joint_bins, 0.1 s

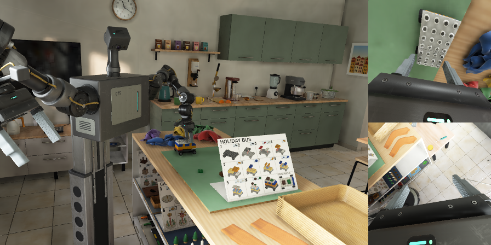R joints -5 122 1 67 -64 54 68, 456 -672 490, 49 27 -83, 40 -91 -6, 110. L joints 63 114 -100 129 -49 -22 148, 172 597 108, 12 14 -98, -76 65 0, 71. Torso joints 838. Base. Camera 975 -1013 702, -45 85 -26, 88 48 5

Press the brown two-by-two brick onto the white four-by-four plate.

127 129 128 127 128 129 128 255 128 126 135 130 120 130 130 164 127 128 128 128
